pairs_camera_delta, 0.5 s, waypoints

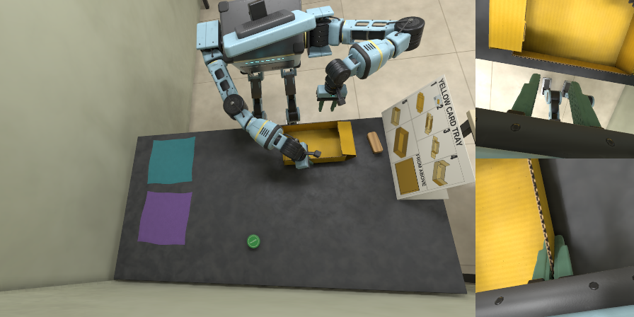R 339 16 1251, 59 27 76, 0 94 -34, 2. L 390 -221 1176, 8 49 87, -100 0 9, 40. Base. Camera 2036, -21 -35 -91

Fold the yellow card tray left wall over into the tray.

R: position x=+1 y=+3 z=+8 rotation rx=+0.0 ry=+0.1 rz=+0.0 grip=-2 | L: position x=+22 y=+15 z=-5 rotation rx=+1.0 ry=-3.2 rz=+1.0 grip=+6 | base forward=+0 left=+0 turn_left=+0.0
